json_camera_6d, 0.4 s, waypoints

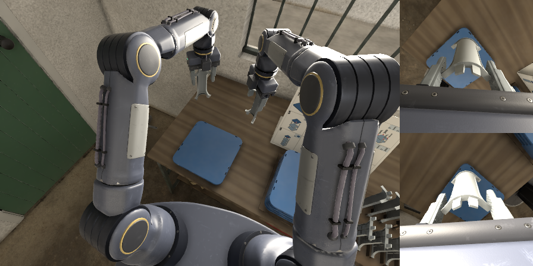R 200 -118 702, 0 55 84, 26 81 -53, 67. L 12 -209 758, 0 54 84, 97 -22 14, 67. Base. Camera 834, 0 -54 -84
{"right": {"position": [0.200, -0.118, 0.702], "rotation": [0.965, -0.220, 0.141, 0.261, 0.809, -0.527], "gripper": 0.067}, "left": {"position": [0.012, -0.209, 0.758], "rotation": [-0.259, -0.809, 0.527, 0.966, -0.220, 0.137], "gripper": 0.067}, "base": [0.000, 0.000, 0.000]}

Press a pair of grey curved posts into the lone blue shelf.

{"right": {"position": [0.203, -0.118, 0.702], "rotation": [0.965, -0.218, 0.144, 0.261, 0.810, -0.525], "gripper": 0.057}, "left": {"position": [0.015, -0.209, 0.757], "rotation": [-0.259, -0.811, 0.525, 0.966, -0.218, 0.140], "gripper": 0.057}, "base": [0.001, 0.005, 0.011]}
